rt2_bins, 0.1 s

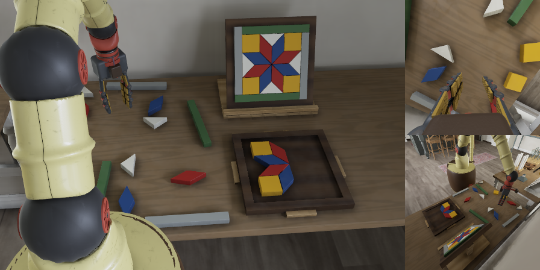R 666 13 76, -1 -1 -100, -51 86 0, 53. Base. Camera -317 -177 870, 72 -6 -70, -8 -100 0

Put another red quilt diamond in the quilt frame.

0 135 146 127 128 128 133 153 128 128 128
